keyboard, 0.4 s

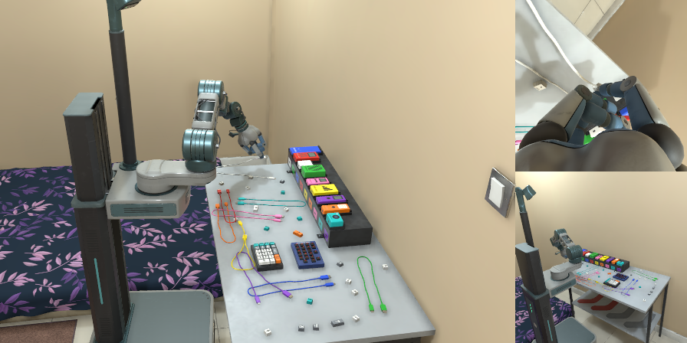R 35 1041 2169, 52 85 8, 84 -53 14, 0, tips 0 21 128, 9 0 153, 0 -19 96, -9 0 153. Base. Camera 1115, 1 46 89, 100 -2 0

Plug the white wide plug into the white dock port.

> d8 f12 w1
